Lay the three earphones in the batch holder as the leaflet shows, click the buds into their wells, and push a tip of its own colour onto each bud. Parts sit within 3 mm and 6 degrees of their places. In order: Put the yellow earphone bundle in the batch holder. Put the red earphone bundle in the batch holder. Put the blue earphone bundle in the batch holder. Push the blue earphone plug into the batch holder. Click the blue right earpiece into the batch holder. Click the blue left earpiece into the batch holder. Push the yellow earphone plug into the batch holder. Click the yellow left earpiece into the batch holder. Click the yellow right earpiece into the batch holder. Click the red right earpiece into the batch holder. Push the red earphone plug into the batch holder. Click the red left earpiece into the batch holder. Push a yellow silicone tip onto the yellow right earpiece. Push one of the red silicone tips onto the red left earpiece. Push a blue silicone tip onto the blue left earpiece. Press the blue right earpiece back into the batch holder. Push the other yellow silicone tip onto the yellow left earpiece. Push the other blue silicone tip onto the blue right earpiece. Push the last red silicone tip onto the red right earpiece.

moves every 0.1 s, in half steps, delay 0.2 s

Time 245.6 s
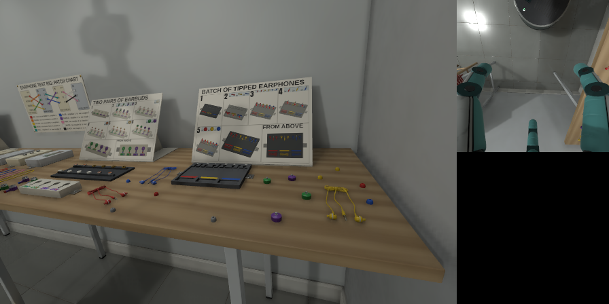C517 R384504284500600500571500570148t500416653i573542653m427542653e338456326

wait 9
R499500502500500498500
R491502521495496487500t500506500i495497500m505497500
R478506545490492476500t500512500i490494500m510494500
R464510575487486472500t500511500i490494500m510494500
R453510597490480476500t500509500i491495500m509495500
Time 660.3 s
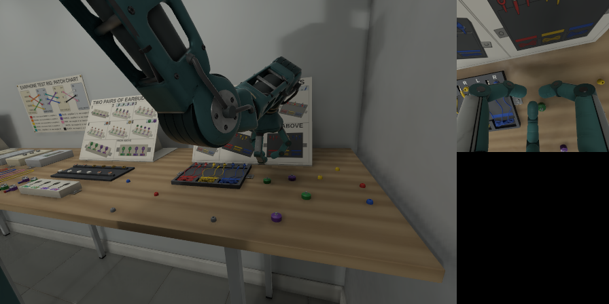C517 R525552391503599510548507412023t500480637i517510636m483510637e489506320

R593500453490530502500
R584500458492524502500
R571500463494518501500
R551508472
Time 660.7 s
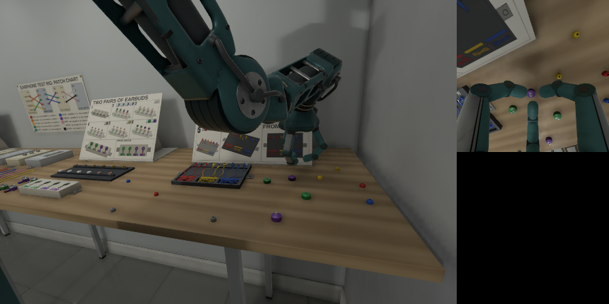C517 R544552380501600502527502404022t500481637i517510637m483510637e498502319

R532516481498504499500
R516512492
hold
hold
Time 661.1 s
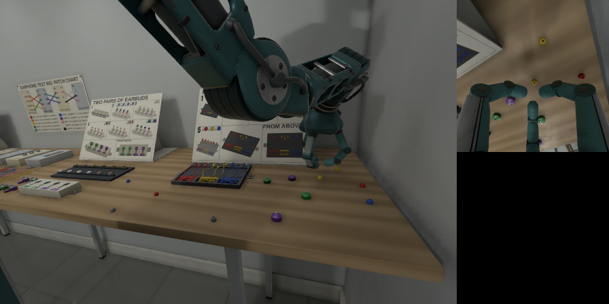C517 R554554375500600500521500402022t500481637i517510637m483510637e505498318

R498500500
hold
hold
hold
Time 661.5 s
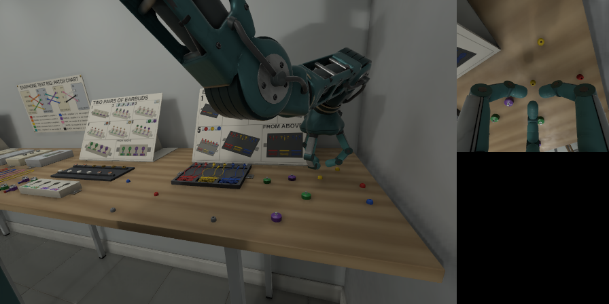C517 R554554375500600500521500402022t500481637i517510637m483510637e505499318

R502526501
R502550501
R502552501
R502536501
R500518500
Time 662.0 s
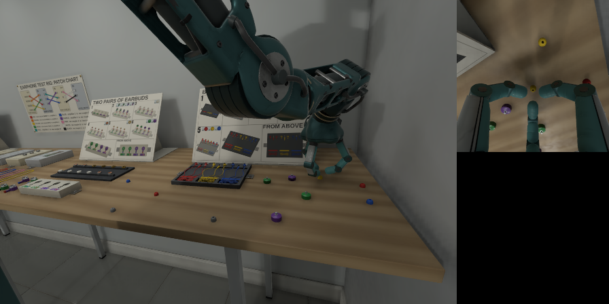C517 R554561375500600500521500402022t500481637i517510637m483510637e506498318

hold
hold
Rt500505500i496498500m504498500
hold
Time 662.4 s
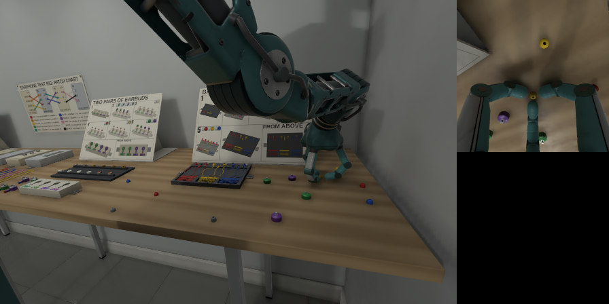C517 R555564375500600500521500402022t500481636i517510636m484509636e506497319

Ri496498500m504498500
Rt500504500i496498500m504498500
Rt500504500i496498500m504498500
Rt500504500i496498500m504498500
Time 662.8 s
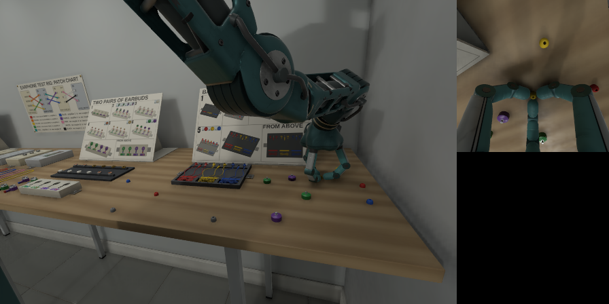C517 R555564375500600500521500402013t500486636i513508636m488507636e506498319

Rt500499500i499500500m500500501
Rt500501499i498499498m502499498
Rt500502498i496498497m504498497
hold
hold
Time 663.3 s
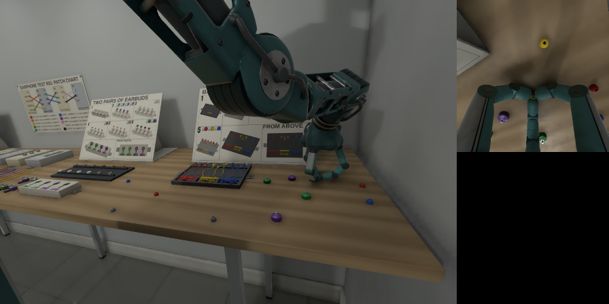C517 R555564375500600500521500402007t500488636i511506636m490506636e506498319

R500502500
hold
Rt500502499
hold
R500484500
R500450500
